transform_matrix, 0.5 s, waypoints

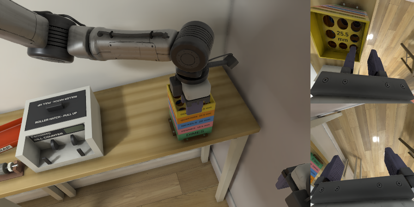R 517 29 172, 0 0 -100, 0 -100 0, 94. L 401 316 167, 0 0 -100, 3 -100 0, 30. Camera 294 -33 620, 3 64 -77, 98 -18 -11
right matrix: 1.000 0.000 0.000 0.517 0.000 -1.000 0.000 0.029 0.000 0.000 -1.000 0.172; gripper: 0.094
left matrix: 1.000 0.030 -0.004 0.401 0.030 -1.000 0.000 0.316 -0.004 0.000 -1.000 0.167; gripper: 0.030

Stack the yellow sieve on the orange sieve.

right matrix: 1.000 0.000 0.000 0.517 0.000 -1.000 0.000 0.030 0.000 0.000 -1.000 0.173
left matrix: 1.000 0.031 0.002 0.354 0.031 -1.000 0.001 0.279 0.002 -0.001 -1.000 0.213; gripper: 0.080
